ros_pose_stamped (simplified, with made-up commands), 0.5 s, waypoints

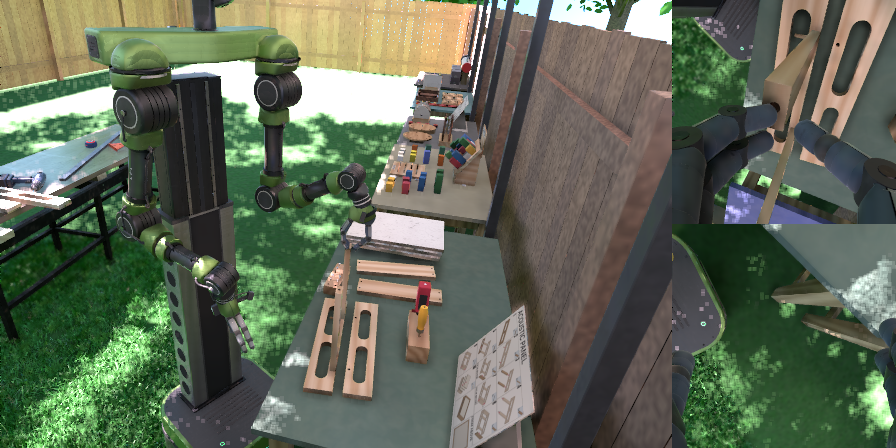R 311 -136 910, 33 10 -94, 92 -27 30, 126, tips 0 -75 146, 12 74 147, -12 74 147. L 390 276 1115, -9 -25 -96, 75 62 -23, 13, tips 0 16 145, 12 -13 143, -12 -14 147. Base. Camera 1211 -748 1867, -59 67 -46, 73 68 6
right_pose: {position: {x: 0.3113, y: -0.1358, z: 0.9102}, orientation: {x: 0.781, y: 0.599, z: 0.164, w: 0.063}}
right_gripper: {position: 0.1261}
right_thumb: {thumb_x: 0.0000, thumb_y: -0.0748, thumb_z: 0.1456}
right_index: {index_x: 0.0115, index_y: 0.0736, index_z: 0.1467}
right_middle: {middle_x: -0.0115, middle_y: 0.0736, middle_z: 0.1467}
left_pose: {position: {x: 0.3899, y: 0.2760, z: 1.1147}, orientation: {x: 0.417, y: 0.899, z: -0.133, w: 0.009}}
left_gripper: {position: 0.0128}
left_thumb: {thumb_x: 0.0000, thumb_y: 0.0161, thumb_z: 0.1452}
left_index: {index_x: 0.0115, index_y: -0.0134, index_z: 0.1434}
left_middle: {middle_x: -0.0115, middle_y: -0.0143, middle_z: 0.1468}
base: {forward: 0.0000, left: 0.0000, turn_left: 0.000}

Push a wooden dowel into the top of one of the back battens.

right_pose: {position: {x: 0.3127, y: -0.1349, z: 0.9102}, orientation: {x: 0.781, y: 0.599, z: 0.163, w: 0.063}}
left_pose: {position: {x: 0.3901, y: 0.2758, z: 1.1324}, orientation: {x: 0.417, y: 0.899, z: -0.133, w: 0.009}}
left_gripper: {position: 0.0147}
left_thumb: {thumb_x: 0.0000, thumb_y: 0.0154, thumb_z: 0.1452}
left_index: {index_x: 0.0115, index_y: -0.0176, index_z: 0.1501}
left_middle: {middle_x: -0.0115, middle_y: -0.0143, middle_z: 0.1470}
